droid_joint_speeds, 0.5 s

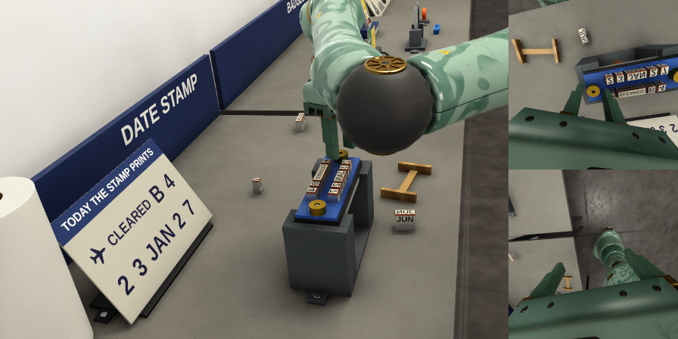R joints 141 39 -105 104 -94 120 -115, 388 -181 363, 0 -1 -100, -71 -71 1, 110. L joints 67 88 -57 125 133 -118 -91, 330 406 156, -1 1 -100, -22 98 1, 36. Torso joints 397. Base. Camera -256 892 535, 78 -42 -47, -54 -83 -14

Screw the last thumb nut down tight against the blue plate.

[0.00, 0.00, 0.00, 0.00, 0.00, 0.00, 0.00, 0.00, -0.03, 0.01, 0.04, 0.00, -0.01, 0.03, 2.18, 0.68, 0.000, 0.000, 0.000, 0.000]
